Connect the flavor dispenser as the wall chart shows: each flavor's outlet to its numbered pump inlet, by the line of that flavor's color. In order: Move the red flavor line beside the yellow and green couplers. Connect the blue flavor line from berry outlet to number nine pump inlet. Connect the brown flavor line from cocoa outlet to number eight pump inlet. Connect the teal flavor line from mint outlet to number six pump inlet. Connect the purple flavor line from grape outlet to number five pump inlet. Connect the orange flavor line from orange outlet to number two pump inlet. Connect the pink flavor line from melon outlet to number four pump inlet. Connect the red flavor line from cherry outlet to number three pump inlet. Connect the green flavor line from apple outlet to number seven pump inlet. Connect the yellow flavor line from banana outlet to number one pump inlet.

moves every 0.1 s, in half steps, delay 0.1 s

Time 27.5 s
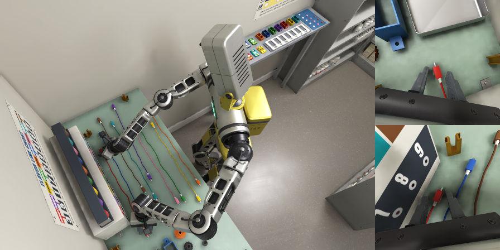C561 R400814381437576514534510594039e483747421 L466815281503591458400500494038e523732280

L500500500
L500500500
hold
L500500500500500500462
hold
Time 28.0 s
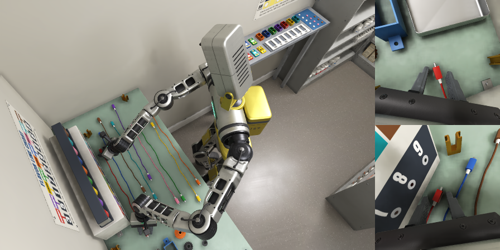C561 R400815381437576514534510594039e483748420 L466816281503591458400500494033e523732280

hold
hold
R500500500500500500461
hold
hold
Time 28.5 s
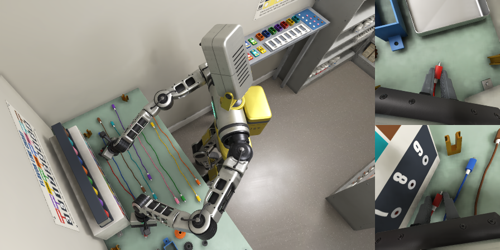C561 R400815381437576514534511594014e483748420 L466816281503591458400500494014e523732280

hold
hold
hold
R499498503 L502498499
R500482500 L500480500
R503460501 L502460504
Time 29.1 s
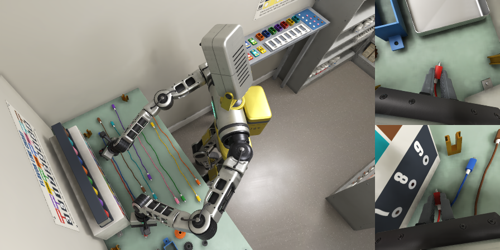C561 R400815381437576514534511594014e483748421 L466816281503591458400500494014e523732280

R514440506 L512440514
R526426511 L521426523
R527414513500502500500 L524412519499498498500
R527410513502506499500 L524406515499494498500e524464490
R542422523504514498500 L538418521500488500500e527466491
